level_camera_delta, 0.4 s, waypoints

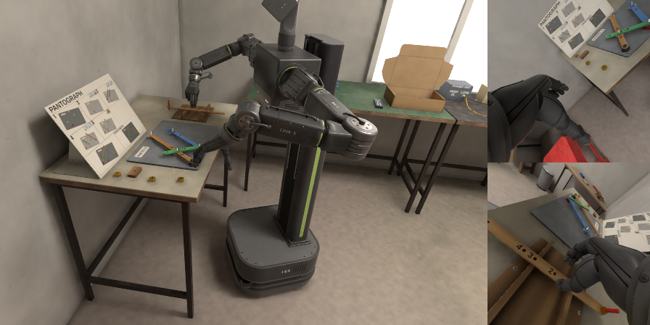R -222 632 1604, 1 100 0, -14 0 -99, 34, tips 12 16 105, 20 62 106, 6 63 105, -8 34 55, -18 33 50. L -59 505 807, 0 100 0, 97 0 -24, 81, tips 13 10 103, 18 -89 104, 3 -90 105, -11 -90 102, -24 -88 86. Base. Camera 699, 3 52 85, 100 -6 0

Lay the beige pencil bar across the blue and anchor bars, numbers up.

R501533500500501501500t500500500i500500500r500500500l500500499 B500500500
